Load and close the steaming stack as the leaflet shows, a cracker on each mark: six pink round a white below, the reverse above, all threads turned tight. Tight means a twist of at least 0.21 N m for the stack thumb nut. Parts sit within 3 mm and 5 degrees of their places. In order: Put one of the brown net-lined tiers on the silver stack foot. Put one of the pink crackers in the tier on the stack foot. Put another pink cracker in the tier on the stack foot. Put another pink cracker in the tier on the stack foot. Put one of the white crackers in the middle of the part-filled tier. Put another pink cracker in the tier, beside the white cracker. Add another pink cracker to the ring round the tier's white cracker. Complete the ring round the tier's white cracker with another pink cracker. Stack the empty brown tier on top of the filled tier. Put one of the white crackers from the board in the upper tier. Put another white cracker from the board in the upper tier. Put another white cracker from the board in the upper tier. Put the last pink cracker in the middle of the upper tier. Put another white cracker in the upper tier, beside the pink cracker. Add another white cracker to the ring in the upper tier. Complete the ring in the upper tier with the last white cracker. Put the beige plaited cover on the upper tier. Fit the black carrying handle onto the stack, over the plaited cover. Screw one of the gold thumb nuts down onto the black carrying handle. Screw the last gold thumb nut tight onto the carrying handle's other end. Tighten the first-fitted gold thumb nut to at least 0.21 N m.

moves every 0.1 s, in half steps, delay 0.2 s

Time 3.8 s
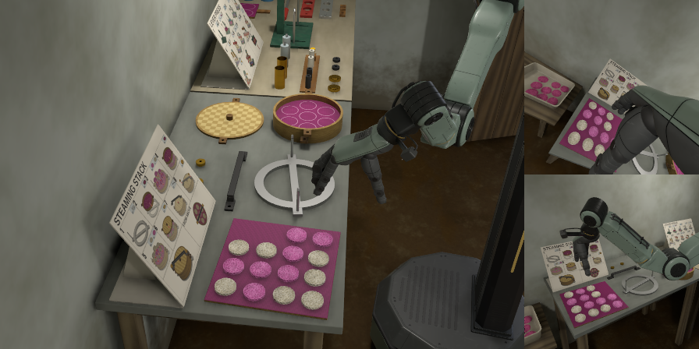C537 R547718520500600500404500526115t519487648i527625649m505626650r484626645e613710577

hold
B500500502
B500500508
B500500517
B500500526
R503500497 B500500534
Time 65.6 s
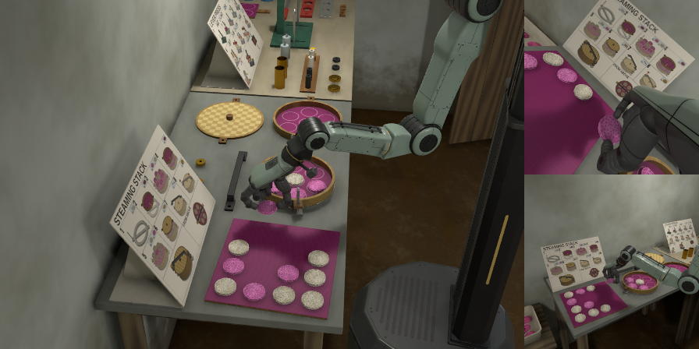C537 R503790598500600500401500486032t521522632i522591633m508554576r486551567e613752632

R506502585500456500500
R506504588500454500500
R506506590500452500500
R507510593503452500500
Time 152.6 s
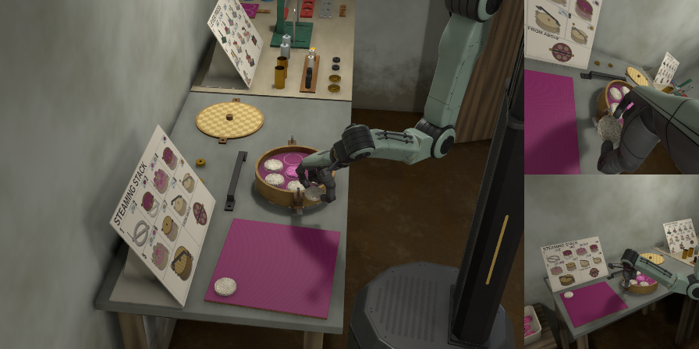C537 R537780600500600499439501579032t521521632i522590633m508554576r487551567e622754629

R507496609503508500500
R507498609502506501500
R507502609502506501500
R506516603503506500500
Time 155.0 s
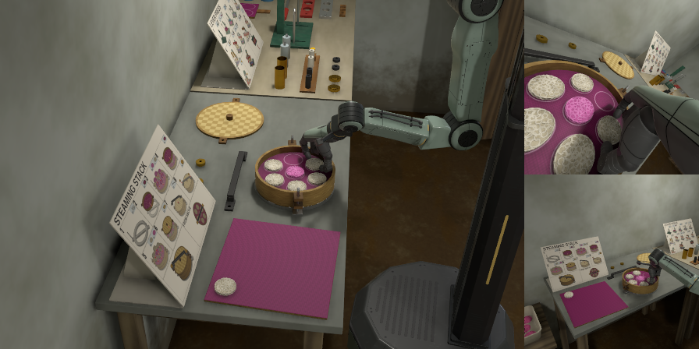C537 R540793650500600500447500585035t520519634i521592635m508554576r487551567e643754639

Rt501499502m500498509r500498509
Rt501499501m500498509r500498509
R496486492500498500500t500497504i499503504m500500506r500499506
R490470481500494500500i499504505
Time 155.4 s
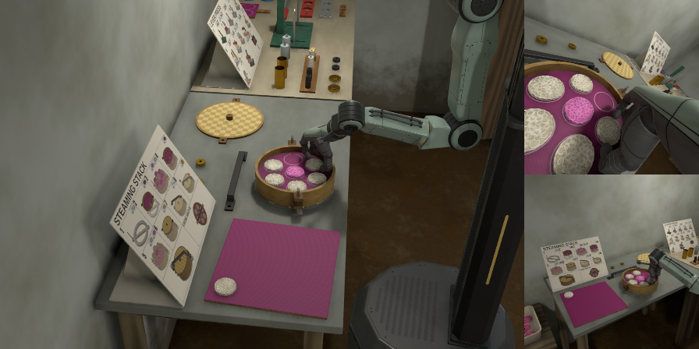C537 R540792650500600500447500585036t519518637i520594639m508553581r487549572e643754639

R476462457500484500500i499502503m500500502r500500502
R462464430500476500500m500500502
R456466415500472500500i500499499m500500502
R454468414498470499500r500500501
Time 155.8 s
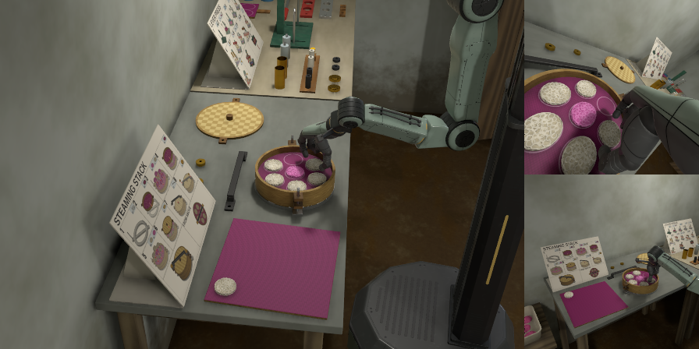C537 R536786643499600500440499580041t519515641i519598643m508552588r487548578e637754639

R454470414498468499500
R453474412498468499500
R452478410498468499500
R452480410497468500500
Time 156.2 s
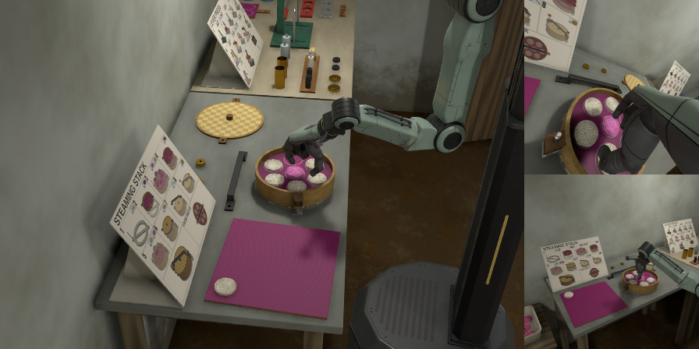C537 R526779624500600501424500564040t520515641i519597642m508552589r487548579e626754635

R452484410499468502500
R452488410499468502500
R452492410497468500500
R451496408498468499500
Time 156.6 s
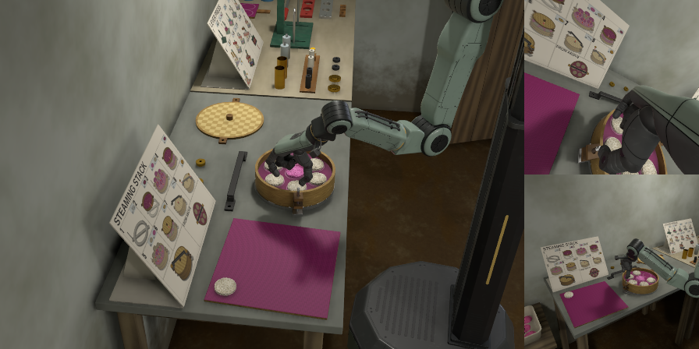C537 R516775605500600501410500544040t519515641i519597642m508552589r487548580e614752628

R451502408499468502500
R451504408497468500500
R452508410497470500500
R451512411499470502500
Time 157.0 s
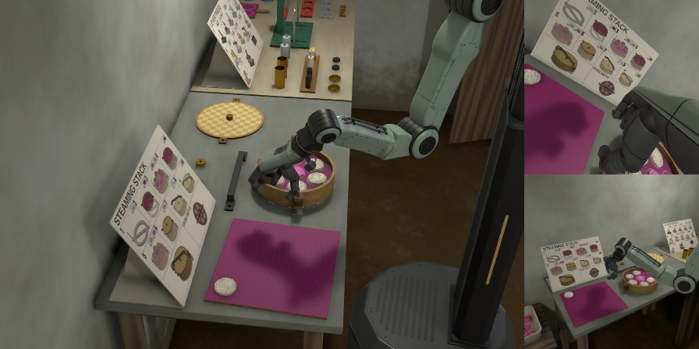C537 R506775587500600501403500524040t519515641i519597642m508552589r487548580e606750622

R451516411499468502500
R452518410496468502500
R453524412496468502500
R453528415497470500500
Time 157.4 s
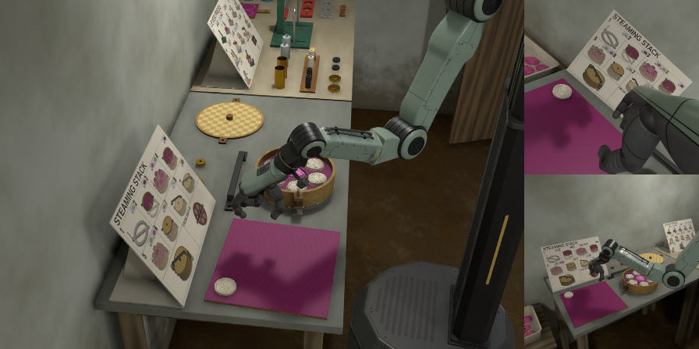C537 R496777567501600502400501501040t519515641i519597642m508552589r487548580e595744614

R455528416499472502500
R458530419497472503500
R463532428496474502500
R467530442496480502500
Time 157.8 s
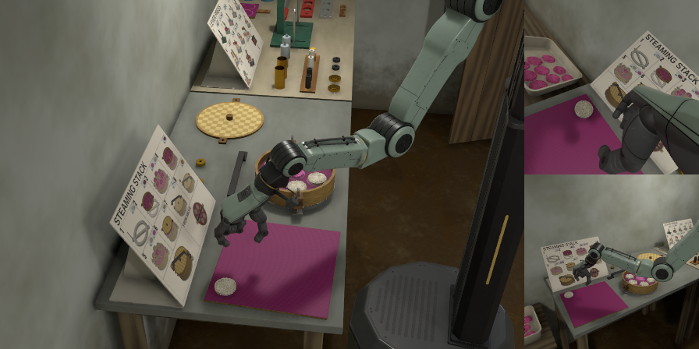C537 R484783545501600502403501475040t519515641i519597642m508552589r487548580e582734603

R471530450497482503500
R479534462499486502500
R488540477497492500500
R494534492
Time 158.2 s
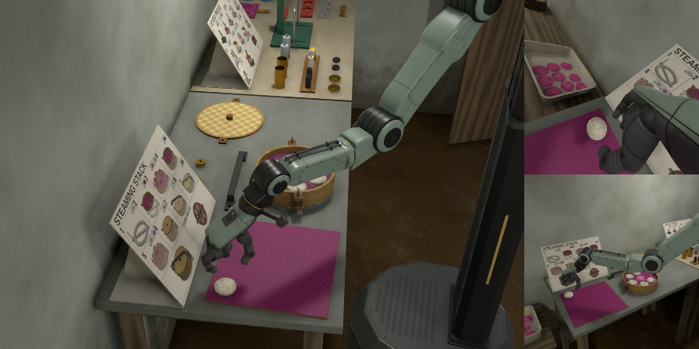C537 R478789534500600501408501462040t519515641i519597642m508552589r487548580e575726598

R497516500
R500504503499500502500
R500500503
hold
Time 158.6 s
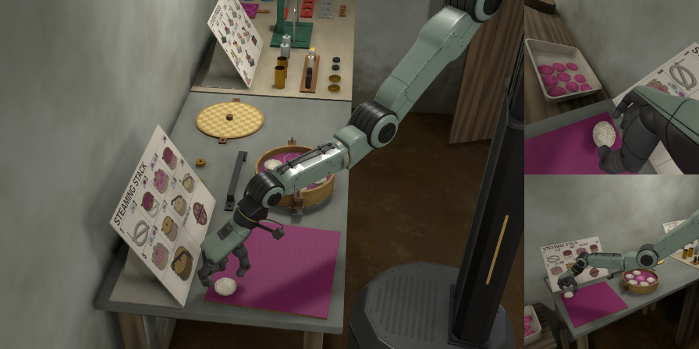C537 R476795530500600500409500458040t519515641i519597642m508552589r487548580e571722595

R499510502
R499522502
R499526502
R497524500
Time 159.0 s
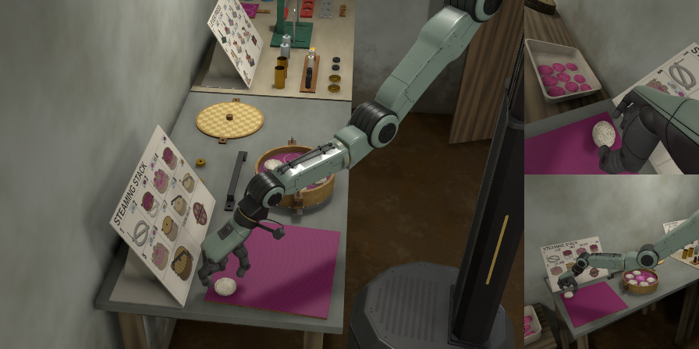C537 R476796531500600500409500458040t519515641i519597642m508552589r487548580e571722595

R500522500t501504494i501496494
R500516500t502505492i502495492
R502516501t502505492i502496492
R500514500t501504493i501496494
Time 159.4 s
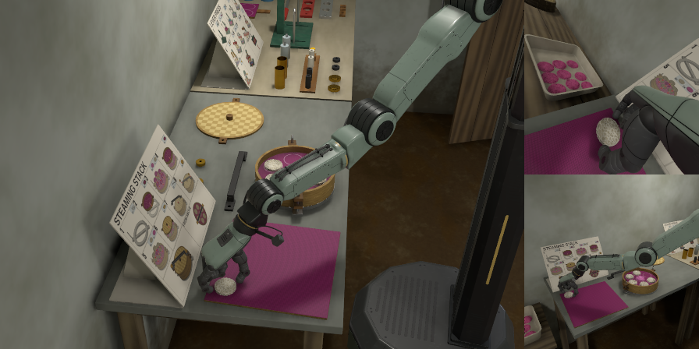C537 R476801531500600500409500458039t520516640i520595641m508552589r487548580e569719594

R500510500t500500501i500499501
Rt499502503i500497502m500500499r500500499
Rt499504503i500495502m500500496r500500496
Rt500506501i501494500
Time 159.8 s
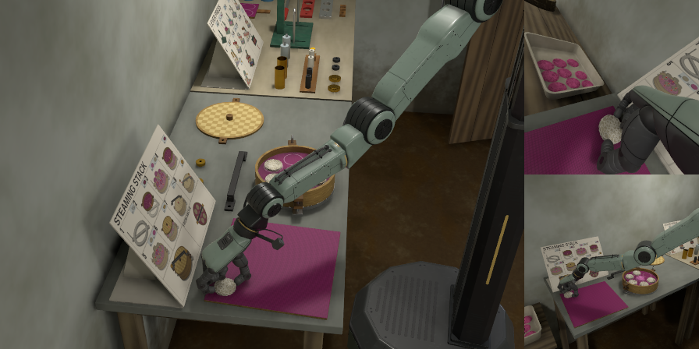C537 R475803530500600500409500458032t521521632i521591633m508552589r487548580e568718593

Rt500506499i501493498m500500496r500500496
Rm500500496r500500497
Ri501494498m500500496r500500497
R502500510m500500496r500501497
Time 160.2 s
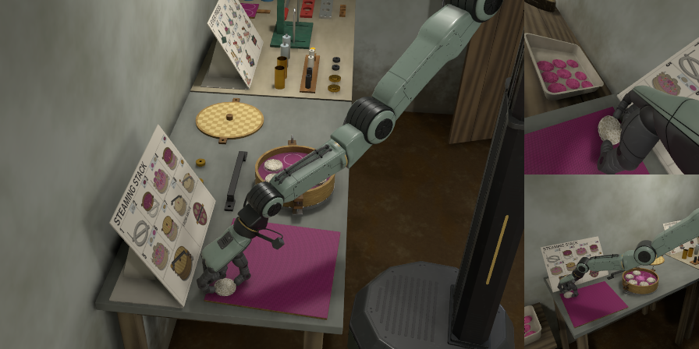C537 R476803530500600500409500458031t521521634i521591634m508553585r487548575e568718593

R505484519500502500500
R510470529m500500496r500501497
R517472542500504500500
R523478555500504500500m500501497r500501497
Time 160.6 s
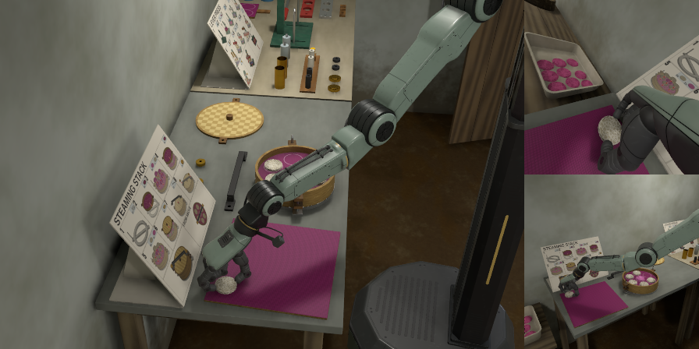C537 R476802532500600500409500459031t521521633i521590634m508553580r487549572e570722596

R525482561500504500500
R526480573501506498500
R530478587501508498500r500502499
R535476593501508498500
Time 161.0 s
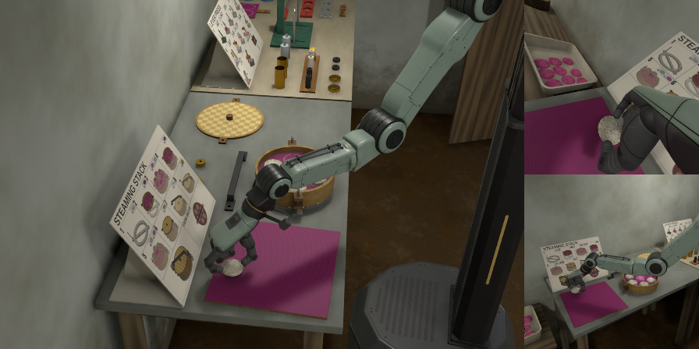C537 R481796545499600500408499462032t520521633i521590634m508554576r487550568e582736608

R537478600501510498500
R536480602501510498500
R537482600501508498500
R537482600501508498500
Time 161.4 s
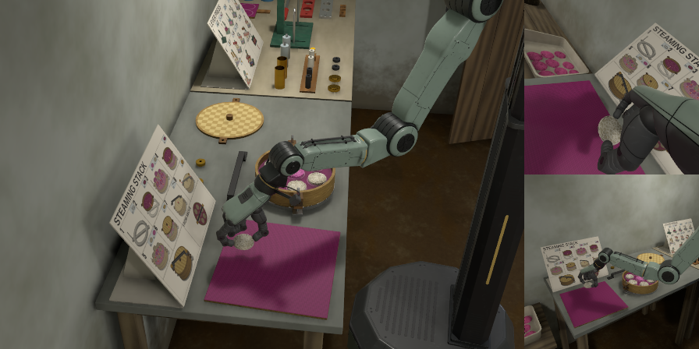C537 R489791566499600500405499469032t520521633i521590634m508554576r487552567e595745619

R536484602501510498500
R536488602501510498500
R537490603501508498500
R537492603501508498500
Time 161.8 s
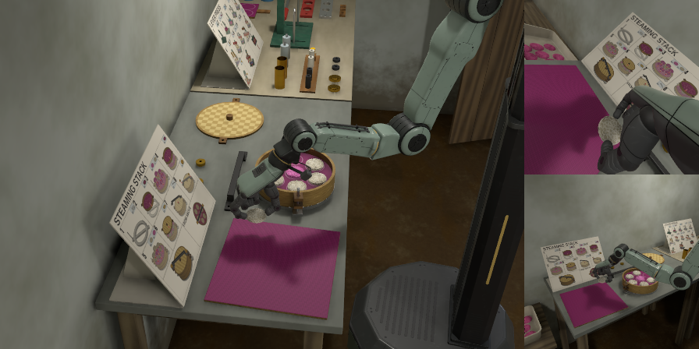C537 R497787588499600499403499475032t520521633i521590634m508554576r487552567e606751629

R537492603501510498500t502506499
R536494604503510497500
R537498603503510497500
R537500603501510498500
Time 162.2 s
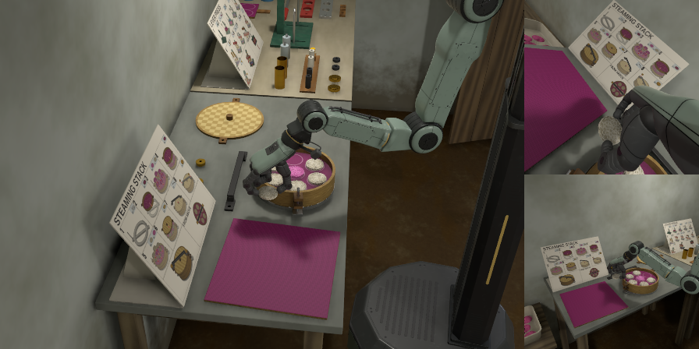C537 R504785607499600499402499481032t521521633i521590634m508554576r487552567e615753634

R537502603501508498500
R536504604501508498500
R536506604501510498500
R536508602503510500500
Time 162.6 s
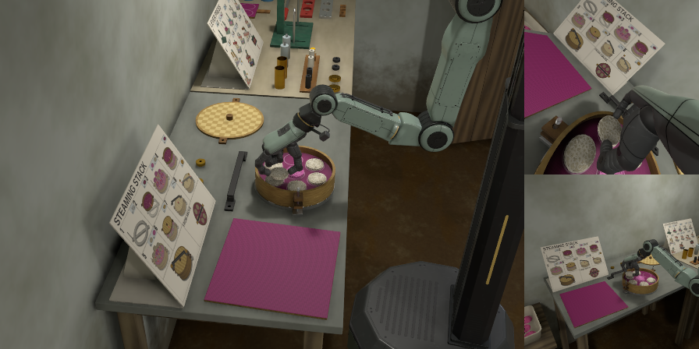C537 R514785633500600499401500488032t522521633i521590634m508554576r487552567e626754638

R537510597503510500500
R528514577501508498500
R516522550501504498500
R508518525
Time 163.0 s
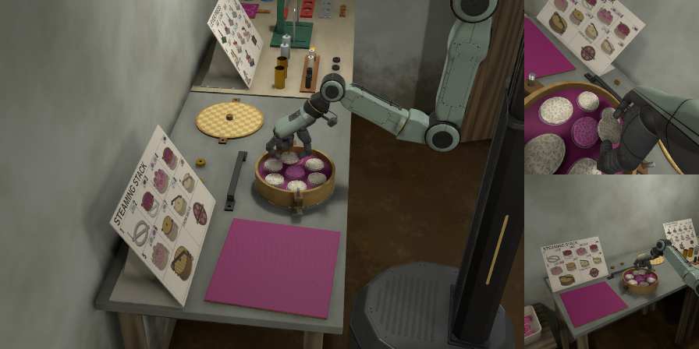C537 R522787654500600499400500496032t522521633i521590634m508554576r487552567e631755638

hold
R500500500t500507498
hold
R500500500
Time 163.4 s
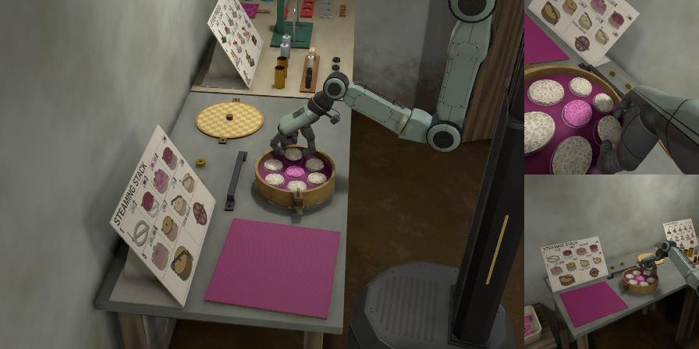C537 R523790659500600500400500497032t522521633i521590634m508554576r487552567e632755638

R500508500
R500518500
R500520500
R500514500t500505499i500495499
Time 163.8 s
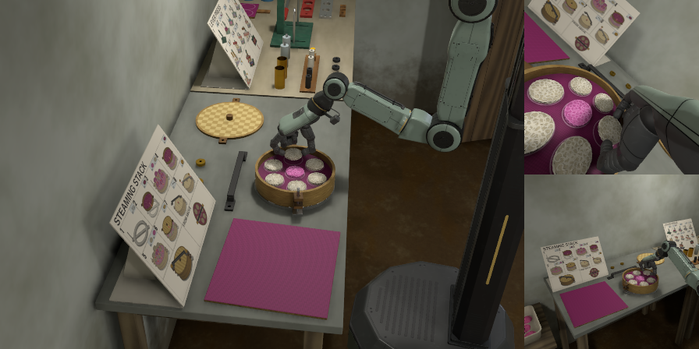C537 R523791659500600500400500497031t522522633i521590634m508554576r487552567e632755638

R500508500t500502500i500498500
R500500500t500500501i500500501
R500494500t500500501i500501501
R500492500t499500502i500501502
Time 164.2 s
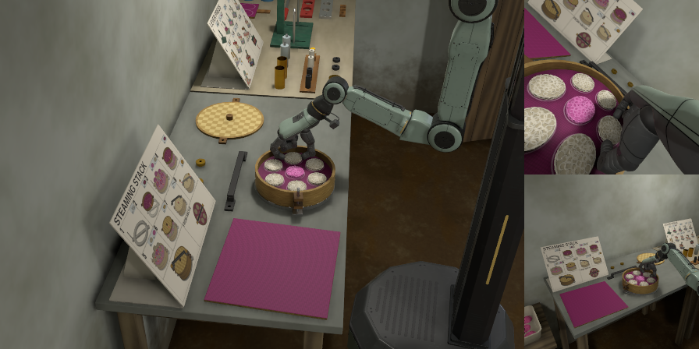C537 R523794659500600500400500497032t521521633i521591634m508554576r487552567e633755638

R500494500t498500502i500501503
Rt498499502i499501503
Rt500498503i499501502m500499505r500498505
Rt501498502m500500507r500498506
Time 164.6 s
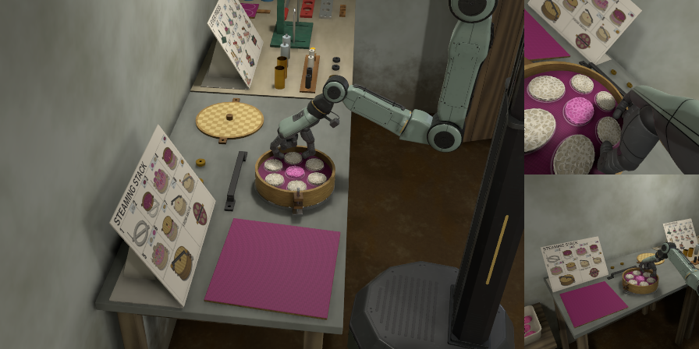C537 R523792659500600500400500497034t520520635i521593637m508554576r487552567e632755638

R500498500i500501500m500500507r500499506
R500480500t499499500m500500507r500499506
R500458500t500499499m500499506r500498505
R500448500r500498504
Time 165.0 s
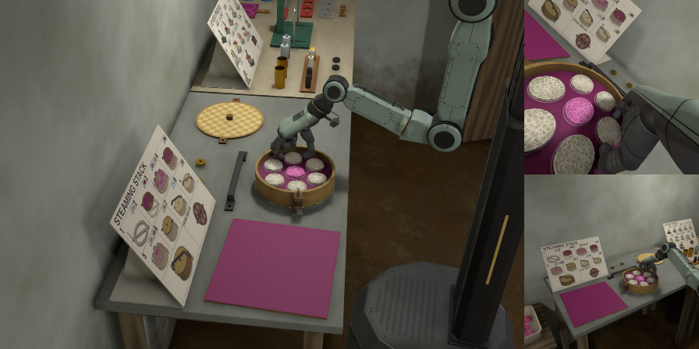C537 R523792659500600500400500497036t521518638i520594638m508553584r487550574e632755638

R500452500m500500502r500499503
R499470502
hold
R500498500
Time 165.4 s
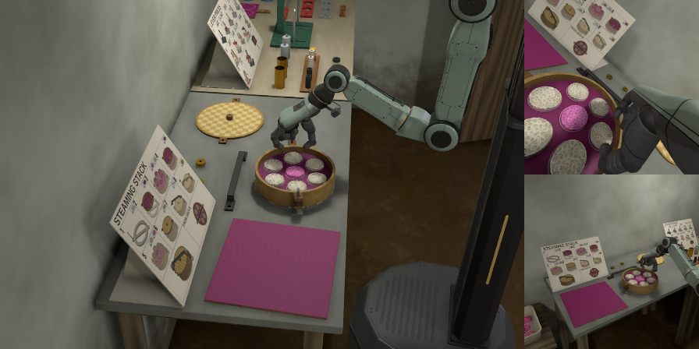C537 R523782659500600500400500497037t520517637i520594638m508552589r487548579e630755639

hold
hold
Rt500498502i500503503m500500503
Rt501491508i502512509m499503521
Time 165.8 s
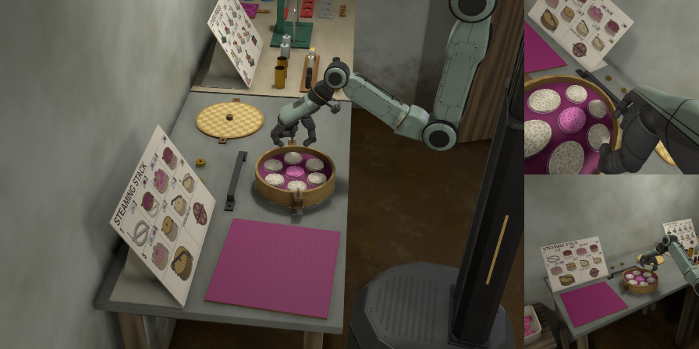C537 R523781659500600500400500497037t521517637i520594638m508553589r487548580e629754639

Rt501481511i505522511m498526547
Rt499476508i508523507m499552552
Rt498481503i507515502m501566535
Rt501491500i506507499m502542512
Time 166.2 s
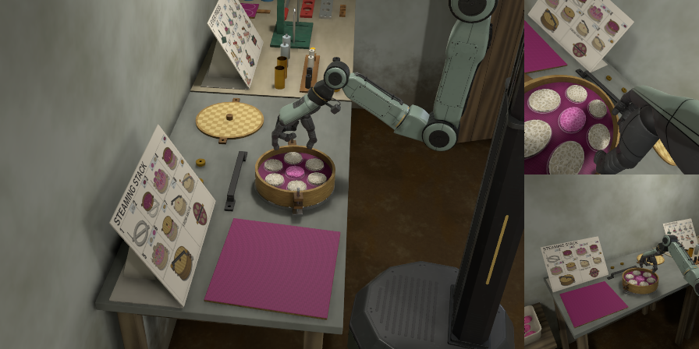C537 R523781659500600500400500497068t521502647i523614649m506566627r487548580e629754639

Rt500496499m502524501
hold
Rm500505500
Rt499499500
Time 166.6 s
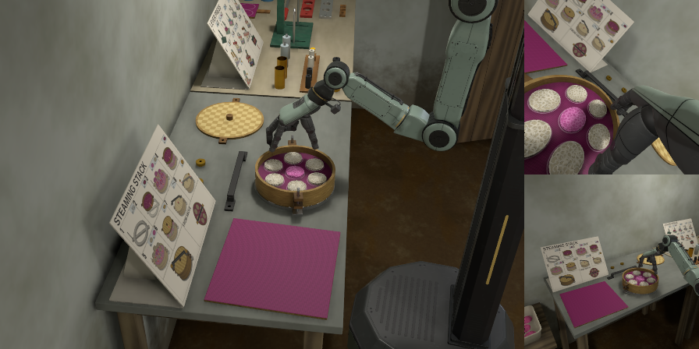C537 R523781659500600500400500497115t521488648i531623650m508623650r487548580e629754639

hold
hold
R492484509500502500500t500507501i500498500m500497500
R483470525500504500500t500510501i500495500m500494500
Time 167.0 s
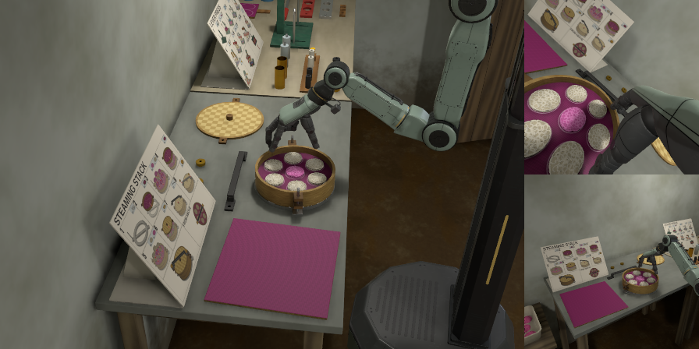C537 R523781659500600500400500497115t519487647i531623650m508626650r487548580e629754639

R465472549500508500500t500513501i500492500m500491500
R450480570500514500500i500494498m500490500
R441484581500514500500t500506500m500489500
R440488583500514500500t500503498i500496499m500489500
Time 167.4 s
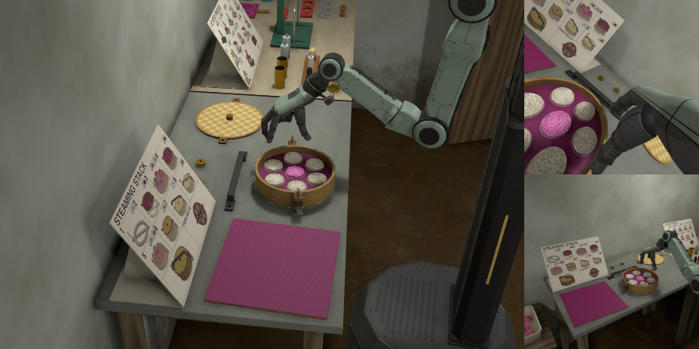C537 R516775669500600500400500503095t520500650i530612651m508616650r487548580e619753643

R440492583500514500500t500502498i500494500m500489500
R440496583502516501500t500505500i500491500m500490500
R440500583502516501500t500508500i500490500m500490500
R442504584502514501500t500510500i500489500m500489500
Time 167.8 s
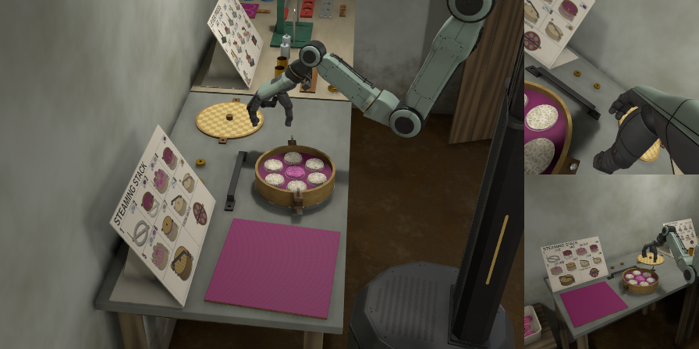C537 R503774687500600499401501514080t520505649i530605650m508602650r487548580e604749652

R439510584502514501500t500511500i500489500m500489500
R440514583503516503500t500511500i500489500m500489500
R441518581503516503500t500510500i500489500m500495500
R443520580502514501500t500510500i500495500m500496500
